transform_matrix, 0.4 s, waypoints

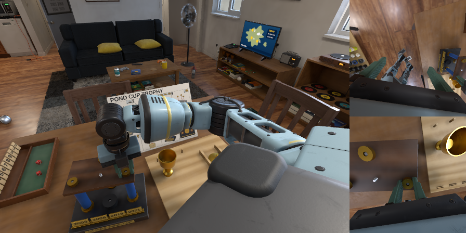R 471 -192 942, 0 0 -100, -38 -93 0, 26. L 298 261 1200, 0 1 -100, 64 -77 -1, 110. Base. Head -46 37. Camera 123 -63 1415, 56 -57 -60, -72 -70 0
right matrix: 0.927 -0.376 -0.003 0.471 -0.376 -0.927 0.002 -0.192 -0.004 -0.001 -1.000 0.942; gripper: 0.026
left matrix: 0.767 0.641 0.000 0.298 0.641 -0.767 0.010 0.261 0.007 -0.008 -1.000 1.200; gripper: 0.110
base: 0.000 0.000 0.000
head: -0.800 0.641

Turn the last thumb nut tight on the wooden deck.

right matrix: 0.919 -0.393 -0.003 0.471 -0.393 -0.919 0.003 -0.192 -0.004 -0.001 -1.000 0.943; gripper: 0.041
